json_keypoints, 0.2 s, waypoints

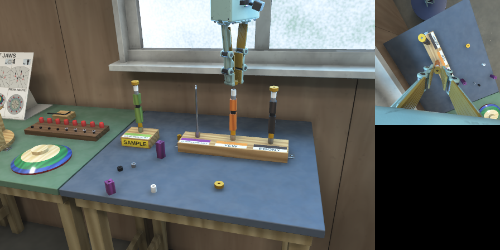R 698 -219 250, 0 0 -100, 57 82 0, 25. Base. Camera 562 721 515, 27 -87 -41, -96 -28 -5
{"arm": {"points": [697.9, -218.6, 370.3, 685.8, -237.0, 250.2, 711.0, -200.1, 250.3]}, "base": [0.0, 0.0, 0.000]}

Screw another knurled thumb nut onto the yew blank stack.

{"arm": {"points": [697.8, -218.6, 366.3, 687.4, -234.6, 246.2, 709.4, -202.5, 246.3]}, "base": [0.1, 0.0, 0.000]}
